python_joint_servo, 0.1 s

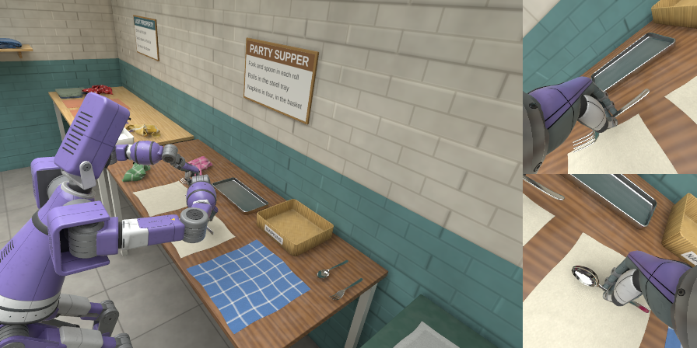R joints 114 16 -86 79 -107 82 -115, 559 21 42, -42 7 -90, 91 1 -42, 0, tips 15 39 124, 23 51 125, 6 53 124, -10 43 56. L joints 114 54 -82 90 62 -62 42, 641 267 88, 0 0 -100, -100 0 0, 3, tips 15 -36 124, 24 -56 125, 7 -53 125, -10 -43 56. Torso joints 341. Base. Camera -7 -1060 937, 57 68 -46, 79 -61 7
right.servo_j([1.992, 0.280, -1.493, 1.373, -1.875, 1.427, -2.011])
right.gripper.move(0.000)
right.move_thumb(0.015, 0.039, 0.124)
right.move_index(0.023, 0.051, 0.125)
right.move_middle(0.006, 0.053, 0.124)
right.move_ring(-0.010, 0.043, 0.056)
left.servo_j([1.998, 0.941, -1.439, 1.573, 1.081, -1.081, 0.725])
left.gripper.move(0.003)
left.move_thumb(0.015, -0.036, 0.124)
left.move_index(0.024, -0.056, 0.125)
left.move_middle(0.007, -0.053, 0.125)
left.move_ring(-0.010, -0.043, 0.056)
torso.move(0.341)
base.move(0.000, 0.000, 0.000)

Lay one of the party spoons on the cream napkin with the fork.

right.servo_j([1.987, 0.281, -1.496, 1.373, -1.879, 1.421, -2.011])
right.move_thumb(0.016, 0.047, 0.121)
right.move_index(0.023, 0.046, 0.123)
right.move_middle(0.006, 0.049, 0.123)
left.servo_j([1.999, 0.940, -1.439, 1.573, 1.081, -1.082, 0.725])
left.gripper.move(0.000)
left.move_thumb(0.016, -0.050, 0.119)
left.move_index(0.022, -0.050, 0.122)
left.move_middle(0.006, -0.046, 0.122)
